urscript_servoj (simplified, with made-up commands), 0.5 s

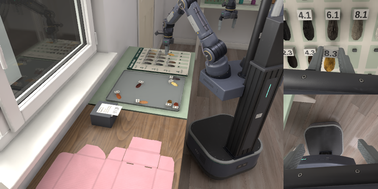R joints -25 11 5 106 -19 74 37, 361 -109 241, 0 0 -100, 0 -100 0, 110. L joints 10 30 -3 98 -24 50 53, 464 318 67, -1 0 -100, 76 -64 -1, 29. Torso joints 430. Base. Camera -992 1068 815, 77 -29 -58, -35 -94 0
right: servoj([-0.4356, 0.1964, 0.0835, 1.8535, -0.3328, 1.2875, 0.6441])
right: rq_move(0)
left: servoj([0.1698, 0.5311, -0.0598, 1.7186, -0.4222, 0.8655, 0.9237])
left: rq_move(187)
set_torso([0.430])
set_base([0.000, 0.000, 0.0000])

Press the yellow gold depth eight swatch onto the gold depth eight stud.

right: servoj([-0.4356, 0.1953, 0.0837, 1.8547, -0.3320, 1.2874, 0.6440])
left: servoj([0.0544, 0.6665, -0.0728, 1.6181, -0.4051, 0.8553, 1.1257])
left: rq_move(210)
set_base([0.000, 0.000, 0.0001])
